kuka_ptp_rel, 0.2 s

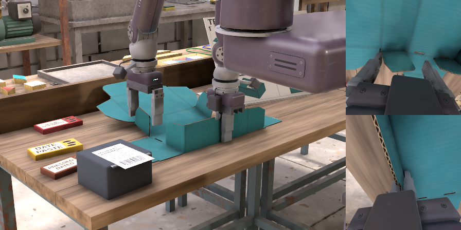R joints -26 73 5 102 -6 0 -59, 379 -33 15, 0 0 -100, 100 2 0, 8. L joints -9 63 29 57 0 32 -77, 526 116 61, -1 0 -100, -100 -6 1, 94. Torso joints 858. Base. Camera -585 819 493, 77 -55 -31, -58 -81 0

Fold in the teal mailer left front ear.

R: PTP_REL {A1 0.00, A2 0.00, A3 -0.02, A4 0.05, A5 0.04, A6 -0.04, A7 -0.04}
R: GRIP(6.5)
L: PTP_REL {A1 -0.50, A2 -3.85, A3 2.53, A4 3.98, A5 -0.02, A6 -2.67, A7 0.53}
L: GRIP(94.0)
